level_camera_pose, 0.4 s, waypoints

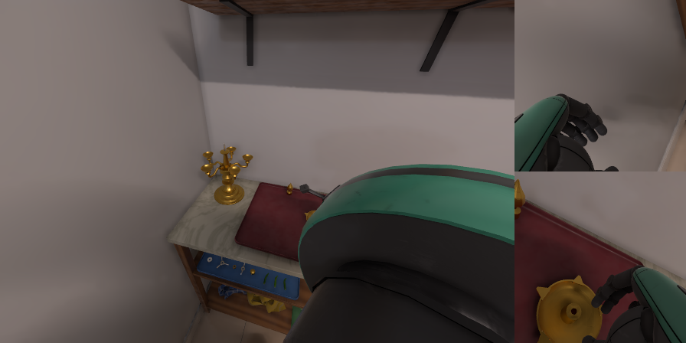R 280 539 459, 0 100 1, 56 0 83, 35, tips 15 22 124, 23 71 125, 6 72 125, -10 40 66, -21 39 60. L -346 618 -73, -1 100 -5, 68 -3 -73, 39, tips 15 -20 124, 21 -74 125, 4 -74 126, -12 -75 122, -28 -76 109. Base. Head -46 34. Camera 604, 1 57 82, 100 -1 0
R570635365500600501556500583035t500500500i500500500m500500500r500500500l500500500 L413654232499600495568497427039t500500500i500500500m500500500r500500500l500500500 B500500500 E500500

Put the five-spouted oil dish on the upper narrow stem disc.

R567644370500600501556500583035
